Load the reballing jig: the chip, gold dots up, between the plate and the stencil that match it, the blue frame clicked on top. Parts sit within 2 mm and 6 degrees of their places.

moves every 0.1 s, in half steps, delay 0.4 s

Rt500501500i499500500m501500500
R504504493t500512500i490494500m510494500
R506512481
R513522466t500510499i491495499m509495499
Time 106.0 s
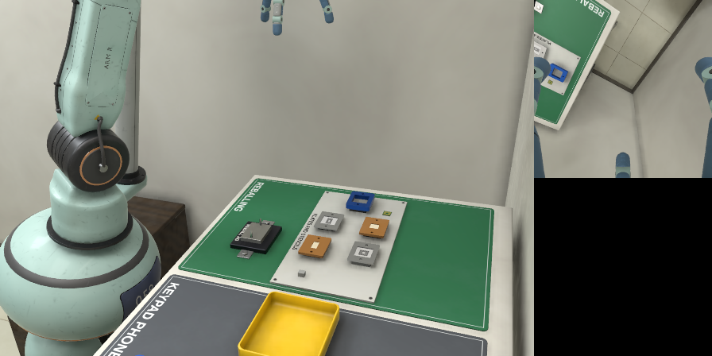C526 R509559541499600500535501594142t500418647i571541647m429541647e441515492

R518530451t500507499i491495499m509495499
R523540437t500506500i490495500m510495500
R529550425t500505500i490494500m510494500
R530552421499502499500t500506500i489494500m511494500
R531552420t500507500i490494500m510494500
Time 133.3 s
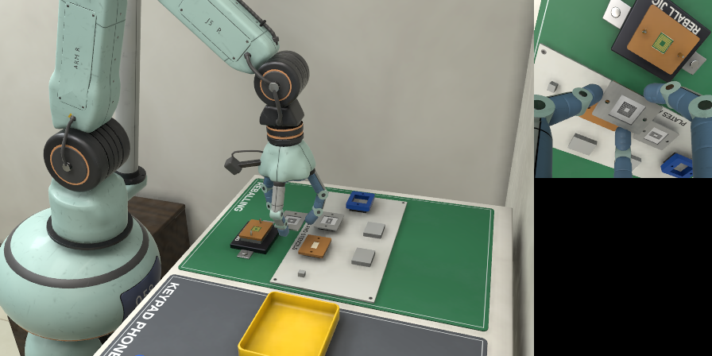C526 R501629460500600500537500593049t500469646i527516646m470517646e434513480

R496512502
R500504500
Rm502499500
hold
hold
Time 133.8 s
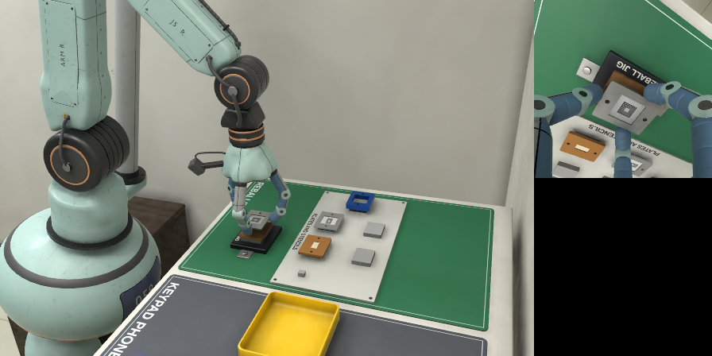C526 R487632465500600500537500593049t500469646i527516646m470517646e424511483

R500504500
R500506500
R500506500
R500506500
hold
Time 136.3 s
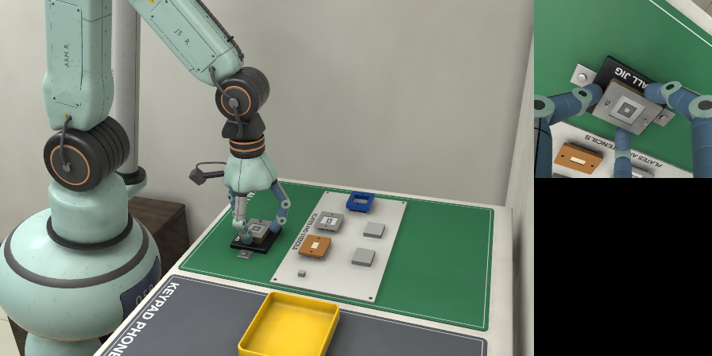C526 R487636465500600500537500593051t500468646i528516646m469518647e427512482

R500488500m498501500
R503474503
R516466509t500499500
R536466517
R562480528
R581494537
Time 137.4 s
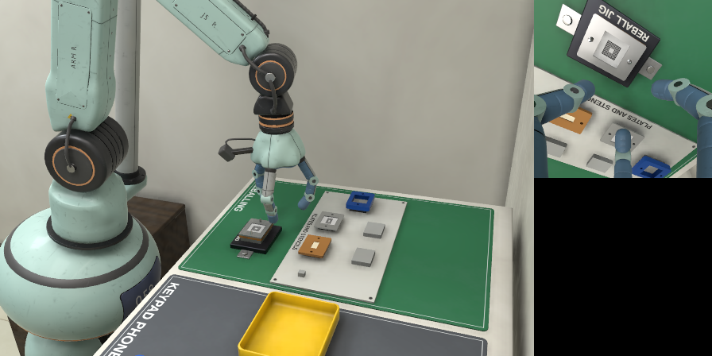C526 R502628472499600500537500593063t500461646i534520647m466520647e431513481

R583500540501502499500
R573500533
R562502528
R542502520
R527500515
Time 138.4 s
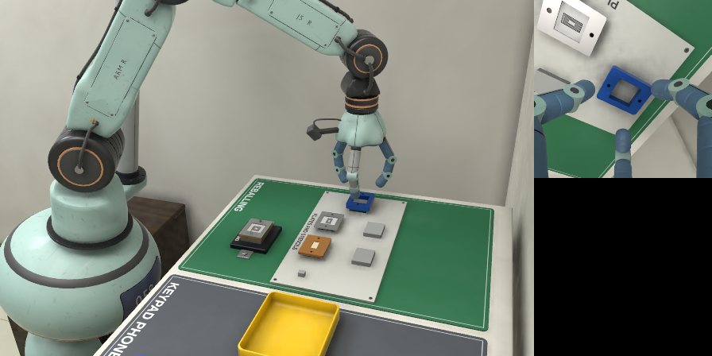C526 R539628490499600500537500593063t500461646i534520647m466520647e462525484

R500528500
R499532499
R499530499
R499524499
R500516500
R500508500
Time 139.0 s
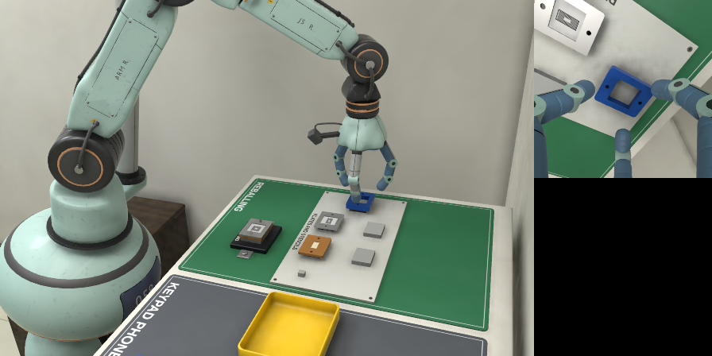C526 R539631490500600500537500593063t500461646i534520647m466520647e463526484

hold
Rt500505500i495497500m505497500
Rt500501500i498499500m502499500
Rt500505499i493496498m507496498
Rt500504500i496498500m504497500
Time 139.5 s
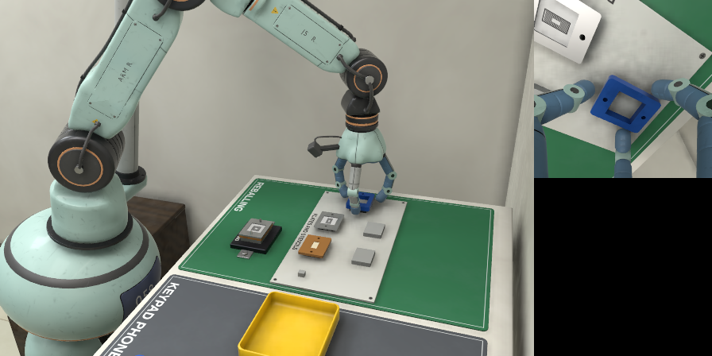C526 R539637490500600500537500593063t500461646i534520647m466520647e465528484

Ri496498500m504498500
Rt500499501i501501501m500501501
Rt500502500i496498499m504498499
Rt500504499i493496498m507496498
hold
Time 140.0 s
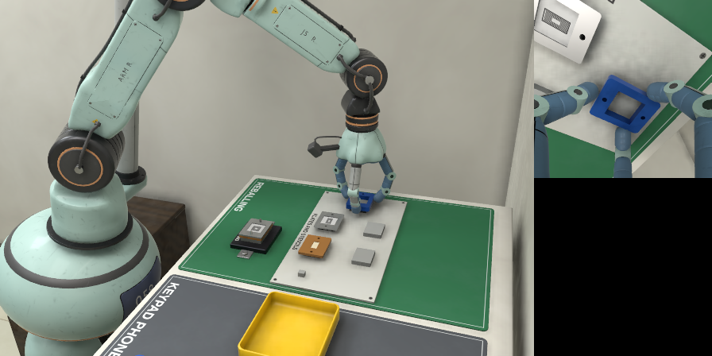C526 R539637490500600500537500593053t500465646i530517646m470517646e465528484

Rt500506498i492496498m508496498
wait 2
R500490500t500505499
R499478499
R488464495
R476458488
R448470476
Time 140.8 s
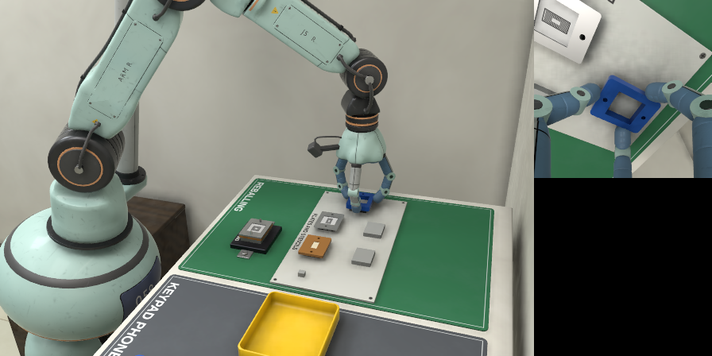C526 R539637490500600500537500593050t500467646i529516646m471516646e465528484

R425490466
R411500461
R409502459
R409504459
R412504459
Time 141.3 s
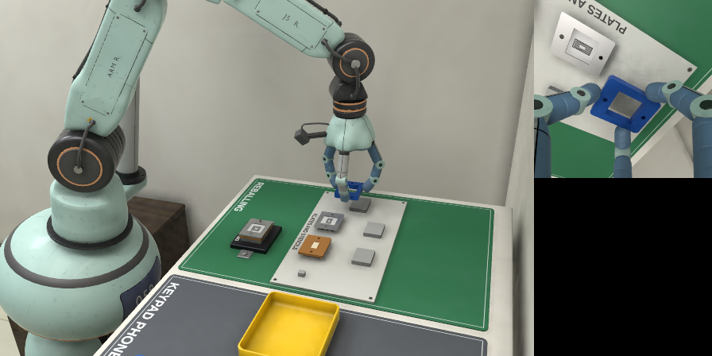C526 R531629486500600500537500593050t500467646i529516646m471516646e457523483

R409504459
R411504461499500501500
R425502466
R440502471
R457502479
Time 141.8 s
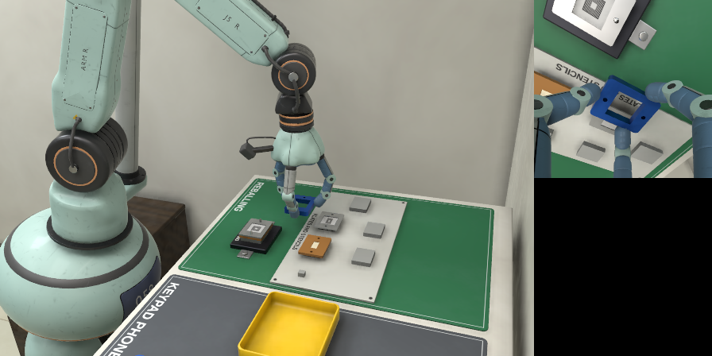C526 R506630474501600501537499593050t500467646i529516646m471516646e439515481

R468502487
R484500493
hold
hold
hold
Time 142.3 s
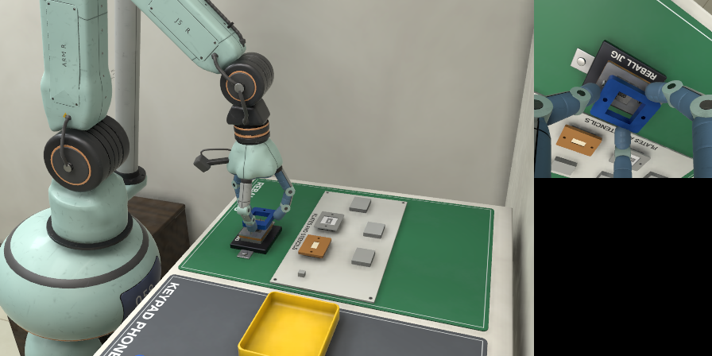C526 R489630466501600500537499593050t500467646i529516646m471516646e425511483

R500504500
R500506500i492497498m508497498
R500506500
R500506500
hold
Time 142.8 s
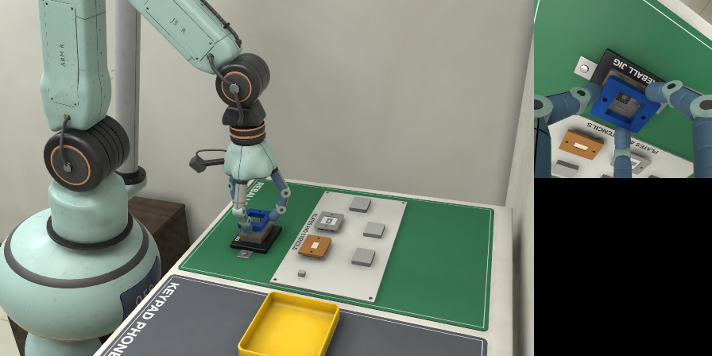C526 R488630466500600500537500593050t500467646i529516646m471516646e423511483

hold
hold
R501504499t500504499i493497498m507498498
R501506499t500503499
R500506500i494498499m506498499
R499506501t500502500i496499499m505499499
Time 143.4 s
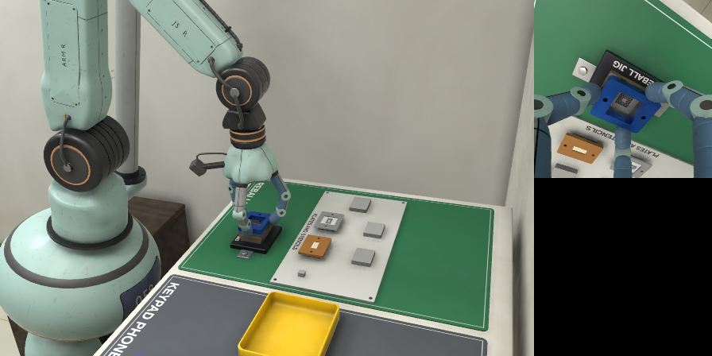C526 R488632466500600500537500593050t500467646i529517646m471516646e425511483

Rt500501500i498499500m502499500
Rt500499500i501500500m499500500
Rt500497500i502502500m497502500
hold
Rm499501500
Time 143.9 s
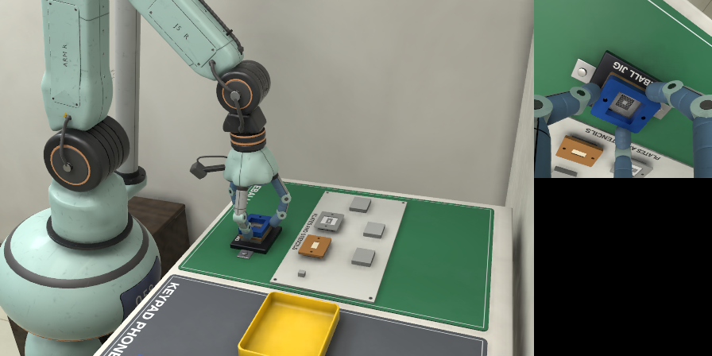C526 R488633466500600500537500593051t500467646i529517646m471517647e426512483

R500498500i501500500
R500486500
R500474500t500499500
R500480500
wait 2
Rt500506500i495497500m505497500
Rt500512500i490494500m511494500
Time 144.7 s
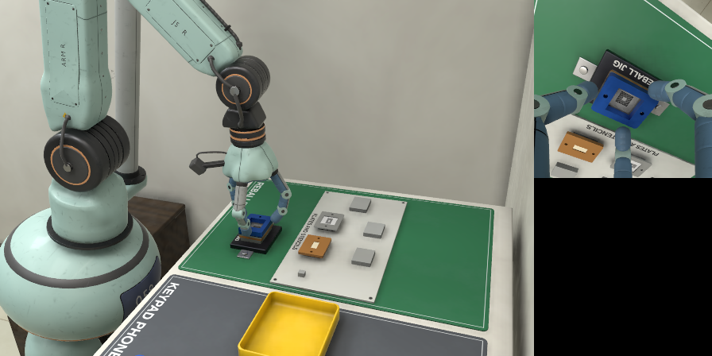C526 R488631466500600500537500593057t500464647i532518647m468518647e423511483

Rt500512500i490494500
Rt500503499i496498499m505497499
Rt500503500i497498500m503498500
Rt500503499i496498499m504498499
Rt500503500i498499500m501499500
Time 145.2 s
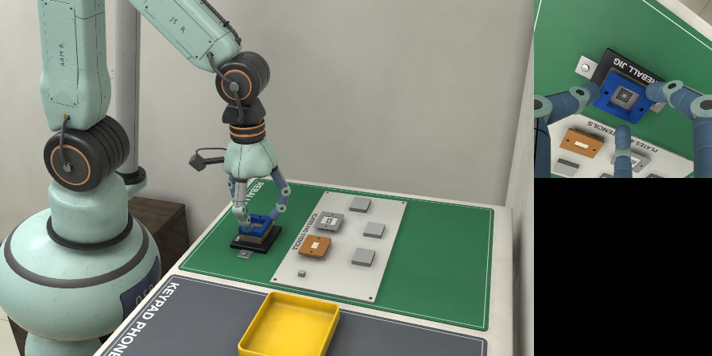C526 R488630466500600500537500593048t500468647i528516647m472516647e423511483

Rt500502500i496498499m504497499
Rt500500501i500500501m499500501
R501504501
R501510501
R500512500m499501500
R499512499
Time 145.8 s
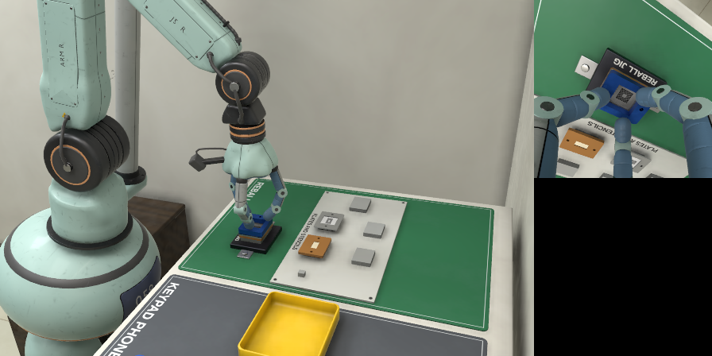C526 R488630466500600500537500593029t500477646i520511646m481511646e423511483

R500516500i501501500
R500520500t500499500
R500522500
R500524500
hold
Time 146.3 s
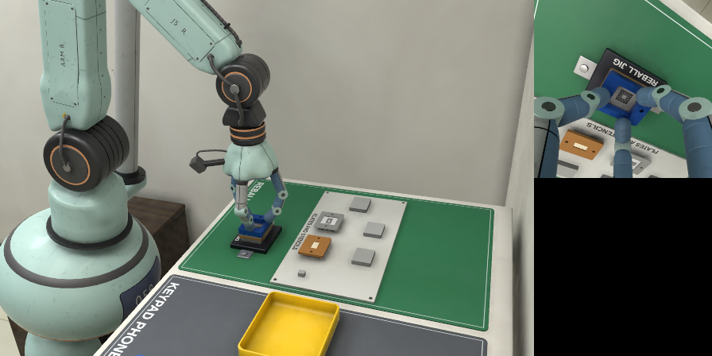C526 R488631466500600500537500593031t500477647i520512646m480512646e424511483

Rt500502500i497499500m503498500
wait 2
R500510503i498499500
R500498503t500497500i502501500m499501500
R500496503t500487501i511506502m489506501
Rt500485501i514508502m486508501
Ri511506501
hold
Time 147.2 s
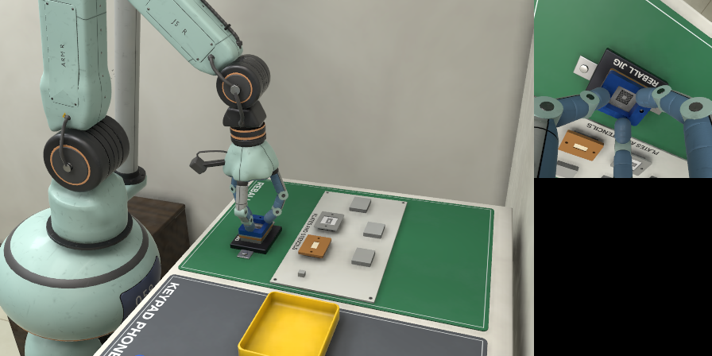C526 R488631466500600500537500593029t500477646i519511645m481511646e424511483

hold
R499502499
R500512497
R498520496
R500516497
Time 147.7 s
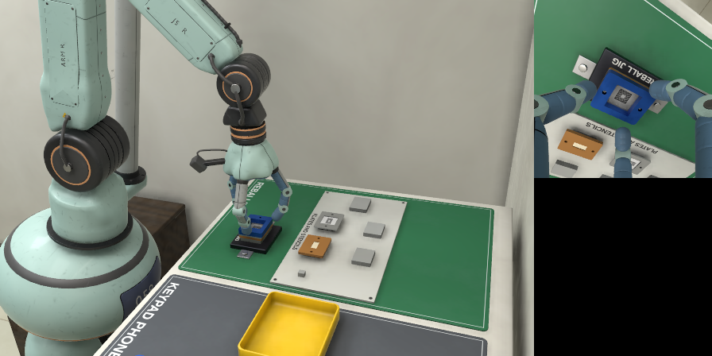C526 R488631466500600500537500593060t500462647i533519647m467519647e424511483

R499506499
hold
Rt500506500i495497500m505497500
hold
Rt500506500m505497500
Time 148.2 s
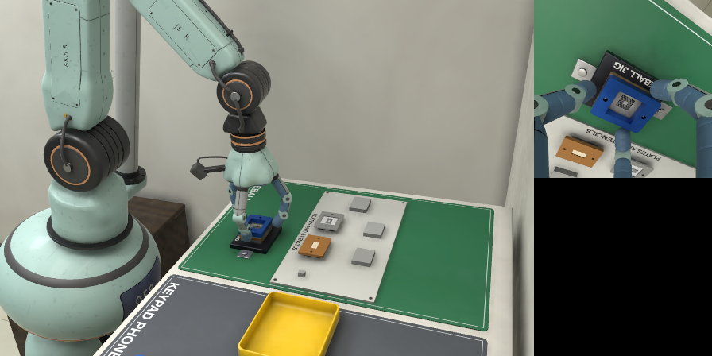C526 R488634466500600500537500593060t500462647i533519647m467519647e426512483

Rt500505500i495497500m501500500
Rt500503499i496498499m505497499
Rt500506498i491495497m510495497
Rt500509496i488493495m514492495
R500498500t500509497
R500496500i489495496m512494496
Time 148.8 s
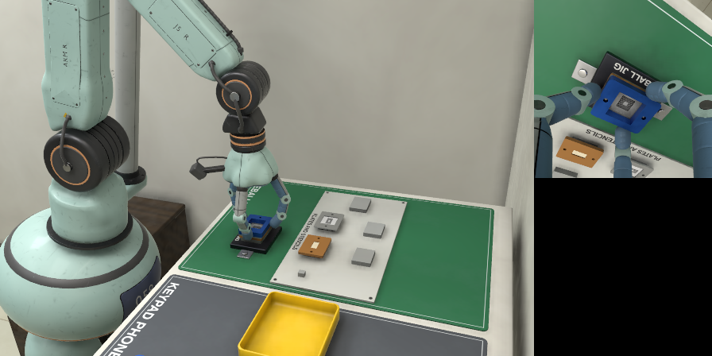C526 R488634466500600500537500593050t500468647i529516647m471516647e426512483

hold
hold
R500500500
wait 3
Rt500505499i493497498m507496498
Rt500501500i499499500m501499500
Rt500498500i501501500m498501500
Rt500496500i503502500m497502500
Rt500493500i506504500m495503500
Rm495503500
Ri503502500m497502500
hold
R500494500
R500480500
R499466501
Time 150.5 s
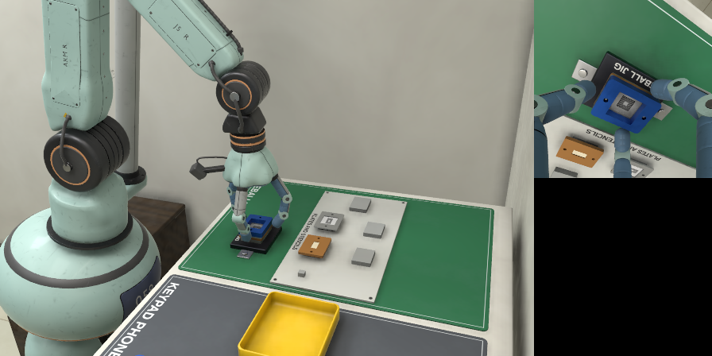C526 R488633466500600500537500593063t500461647i535519647m466519647e426512483

R500452500
R500440500
R500432500
R500436500
R500446500
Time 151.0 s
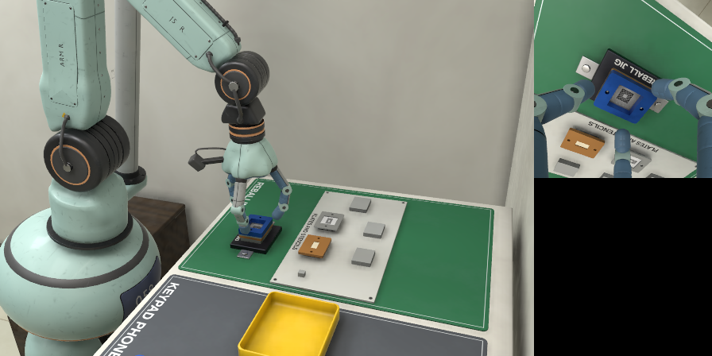C526 R488628466500600500537500593064t500460647i535520647m465520647e423511484

R500462500
hold
R500496500
hold
hold
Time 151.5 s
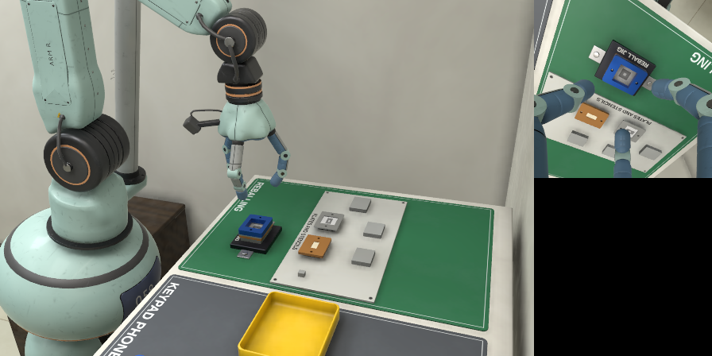C526 R487612466500600500537500593064t500460647i535520647m465520647e412510487

hold
hold
hold
hold
hold
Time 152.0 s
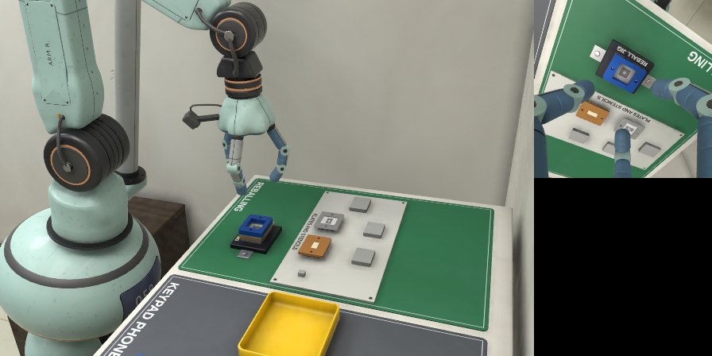C526 R487610466500600500537500593064t500460647i535520647m465520647e411510487

hold
hold
hold
hold
hold
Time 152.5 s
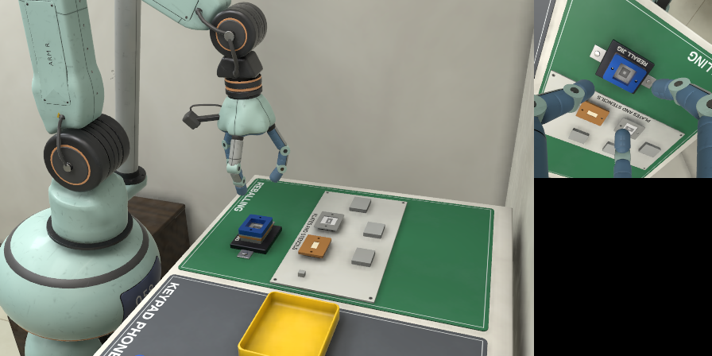C526 R487610466500600500537500593064t500460647i535520647m465520647e412510487

done
